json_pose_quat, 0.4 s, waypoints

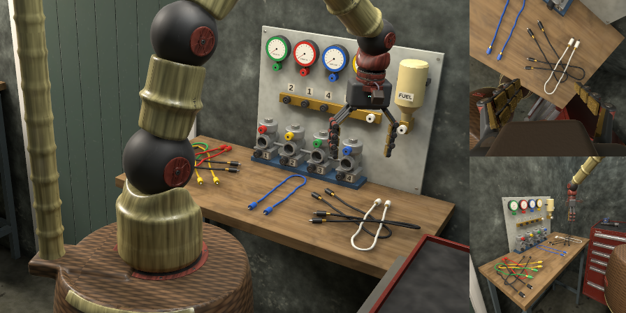R 444 -370 197, 1 1 -100, 24 -97 -1, 116. Base. Camera -915 -298 746, 91 15 -39, 18 -98 3
{"arm": {"position": [0.444, -0.370, 0.197], "rotation": [0.003, -0.992, -0.122, -0.005], "gripper": 0.116}, "base": [0.000, 0.000, 0.000]}

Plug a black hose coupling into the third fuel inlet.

{"arm": {"position": [0.536, -0.344, 0.126], "rotation": [0.009, -0.958, -0.287, -0.022], "gripper": 0.058}}
